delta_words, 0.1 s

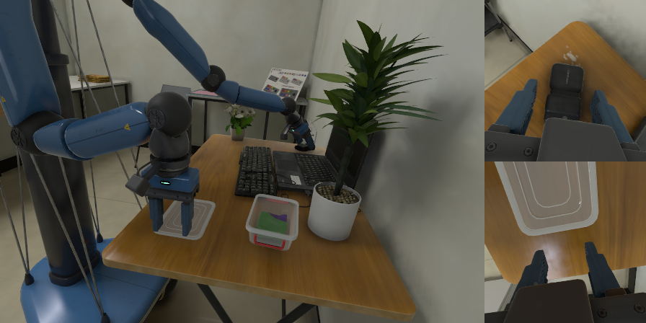R -113 319 419, 0 100 0, 99 0 -14, 50. L 324 334 1110, 56 77 31, 49 0 -87, 70. Base. Camera 1116, 3 38 93, 100 -9 0

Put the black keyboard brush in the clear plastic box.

R right 0 L right 1 down 9 tipaway 0 close 40 B500500500
